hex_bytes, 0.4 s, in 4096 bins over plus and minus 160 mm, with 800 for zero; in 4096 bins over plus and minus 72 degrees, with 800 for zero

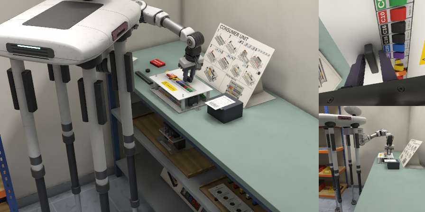R 113 988 1981, -12 97 22, -87 0 -50, 26. Base. Camera 1077, -1 50 87, 100 3 0

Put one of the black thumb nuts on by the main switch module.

7388256E47FB8067BF98C800800800
